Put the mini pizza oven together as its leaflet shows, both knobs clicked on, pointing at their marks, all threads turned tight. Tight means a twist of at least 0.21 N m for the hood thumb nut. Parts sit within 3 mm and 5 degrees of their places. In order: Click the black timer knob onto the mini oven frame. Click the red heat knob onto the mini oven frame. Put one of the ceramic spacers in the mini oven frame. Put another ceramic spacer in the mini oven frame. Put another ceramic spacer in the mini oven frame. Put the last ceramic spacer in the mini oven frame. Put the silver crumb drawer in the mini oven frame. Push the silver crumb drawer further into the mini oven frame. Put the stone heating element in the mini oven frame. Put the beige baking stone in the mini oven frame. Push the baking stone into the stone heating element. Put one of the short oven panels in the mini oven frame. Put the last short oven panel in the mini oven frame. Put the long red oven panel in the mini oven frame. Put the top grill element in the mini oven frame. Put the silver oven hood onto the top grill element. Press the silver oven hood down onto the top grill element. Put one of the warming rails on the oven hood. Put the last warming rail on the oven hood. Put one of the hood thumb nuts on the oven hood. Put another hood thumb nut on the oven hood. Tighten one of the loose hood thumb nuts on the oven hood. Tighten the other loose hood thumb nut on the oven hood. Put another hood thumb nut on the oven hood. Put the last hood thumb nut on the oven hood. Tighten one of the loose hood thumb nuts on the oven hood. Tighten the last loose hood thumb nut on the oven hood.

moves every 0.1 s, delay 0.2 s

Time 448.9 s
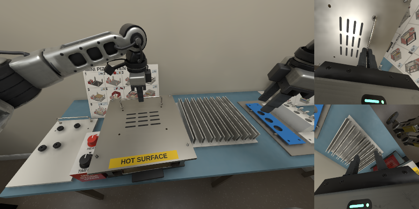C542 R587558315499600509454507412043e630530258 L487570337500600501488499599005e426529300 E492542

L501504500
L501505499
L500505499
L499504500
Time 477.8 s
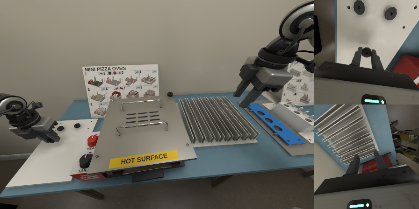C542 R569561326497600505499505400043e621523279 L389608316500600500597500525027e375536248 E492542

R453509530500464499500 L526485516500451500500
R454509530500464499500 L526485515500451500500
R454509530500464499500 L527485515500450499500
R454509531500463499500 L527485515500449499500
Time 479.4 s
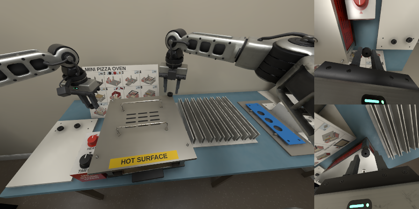C542 R520575359500600500597500477043e576523314 L436580342501600500401501487027e395526282 E492542

L526486515500451500500
L524489513500455500500
L518496510501465500500
L512503507501476500500
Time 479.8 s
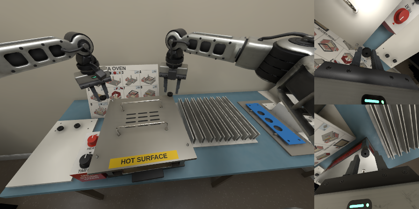C542 R520575359500600500597500477043e576523314 L446575348500600500428500430027e405522289 E492542

L505508504500488500500
L501508501500496500500
L500505500
L500501500500500500500
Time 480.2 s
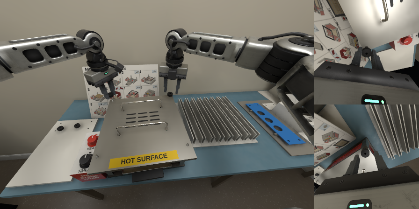C542 R520575359500600500597500477043e576523314 L450576350500600500453500412027e408523291 E492542

L500500500
hold
hold
R499501500 L500501500
R499503500 L501503500
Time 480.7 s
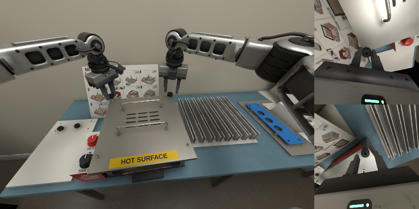C542 R520575359500600500597500477043e576523314 L450577350500600500453500412027e408523291 E492542

R500505501 L501504500
R500505501 L501505500
R500505500 L500505500
R500505500 L500505500
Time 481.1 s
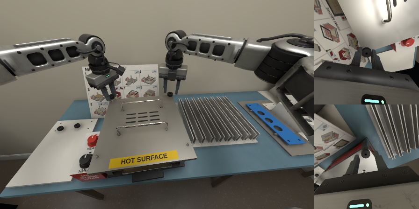C542 R520577359500600500597500477043e576524314 L451578350500600500453500412027e408524291 E492542

R500506500 L500505500
R500506500 L500506500
R500505500 L501505500
R500505500 L500504500
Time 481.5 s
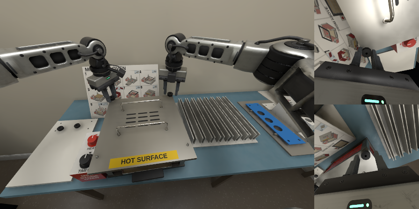C542 R520580359500600500597500477043e576525314 L451581350500600501453500412027e408525291 E492542

R500504500 L501502499
R501504500
hold
hold
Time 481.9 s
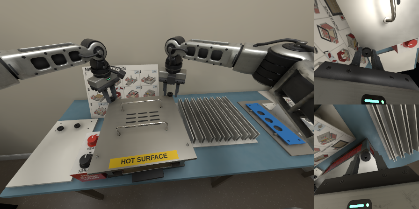C542 R520581359500600500597500477043e576526314 L450581351500600501453500412027e408525292 E492542

hold
R499500500500500500460
R500500500500500500460
R501500500500500500470
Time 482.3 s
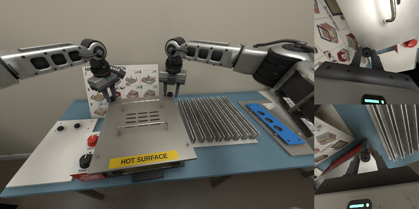C542 R520581359500600500597500477030e576526314 L450581351500600501453500412027e408525292 E492542

hold
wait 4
R503500500500524499500 L501502499499523500500
R503500500500547499500e501496499 L501502499499546500500
R503500500500557500500 L501502499500555500500
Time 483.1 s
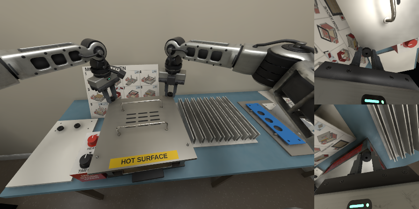C542 R519581359500600500596500474027e576526314 L451581351500600501450500414027e408525292 E492542

R503500500500558499500 L501502499500555500500
R503500500500558499500 L501502499499556500500
R503500500500559500500 L501502499499556500500
R504500499499559500500e501494499 L501502499500556501500
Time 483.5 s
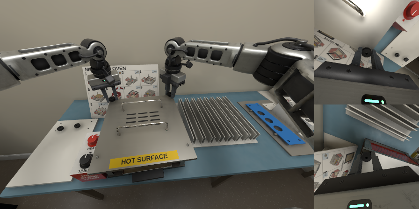C542 R519581359500600500546500411027e576525314 L451581350500600501403500476027e408526292 E492542

R504500499499558500500 L501502499500556501500
R504500499499558499500 L501502499500556501500
R502500499500558499500 L501502499500556500500e500498500
R502500499500558499500 L501502499499556500500
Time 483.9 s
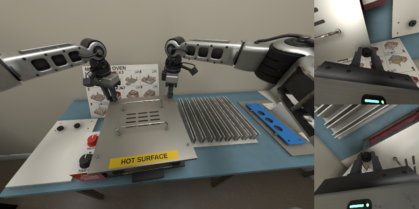C542 R519581359499600500463500407025e576523314 L451581350500600500416500555027e408527292 E492542

R502500499499558499500 L501502499499556501500
R502500499499558499500 L501502499500556501500
R502500499500558500500 L501502499500557500500
R502500499500558500500 L501502499500557500500
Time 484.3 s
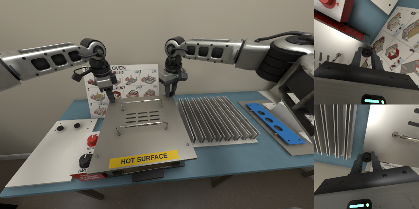C542 R519581359500600500406500466025e576522314 L451581351500600500483500599027e408527292 E492542

R502500499499559500500e500494499 L501502499500556500500
R502500499499559500500 L501502499500556500500
R502500499499558500500 L501502499500556501500
R503500499499558500500 L501502499500556501500
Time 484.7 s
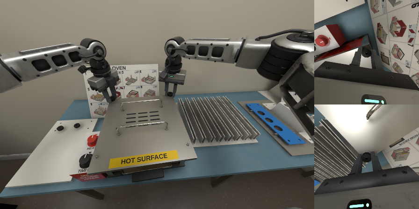C542 R519581359500600501413500549025e576520314 L451581350500600500561499579027e408528292 E492542

R503500499499558500500 L501502499500556500500
R503500499499558500500 L501502499499556500500
R503500499500554500500 L501502499499552501500
R503500499500535499500 L501502499500533501500
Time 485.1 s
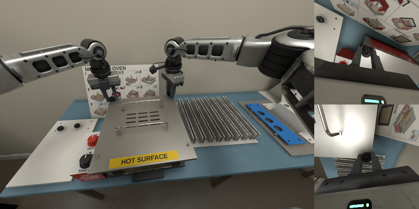C542 R519581359500600500480500598025e575519314 L451581350501600501600499509027e408528292 E492542

L501502499500513501500
R503500499499503500500
hold
hold
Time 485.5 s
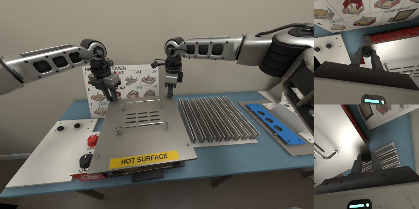C542 R519581359499600500521500598025e575519314 L451581351500600500595500470027e408529292 E492542

R503499499500500499512 L501502499500500500510
R503498499500496499500 L501501499500496500500
R502497499499477500500e500496499 L500499500500477500500
R500499499499456500500 L499499500500456500500
